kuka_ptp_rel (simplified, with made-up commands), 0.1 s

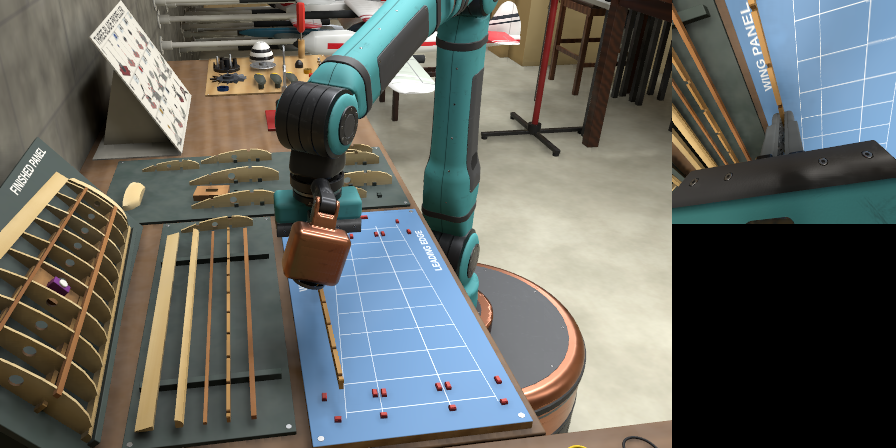R joints -50 -2 107 0 75 -37, 423 437 53, 1 0 -100, -100 4 -1, 4. Camera 536 1161 538, -16 -86 -49, -98 19 0

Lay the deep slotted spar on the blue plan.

PTP_REL {A1 -2.05, A2 -1.08, A3 1.10, A4 -0.01, A5 -0.01, A6 2.05}
GRIP(0.0)
